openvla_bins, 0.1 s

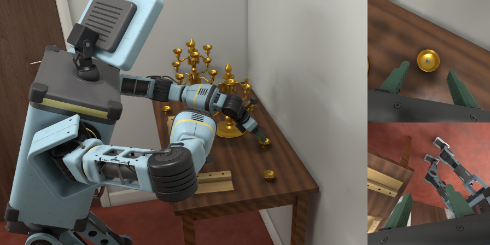R -10 153 1345, -20 76 62, -61 40 -68, 60. L 313 52 1829, 59 56 58, 38 44 -81, 68. Base. Camera 1055, -8 -86 -50

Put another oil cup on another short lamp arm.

128 128 128 128 128 128 139 133 132 133 128 128 128 158 128 128 128
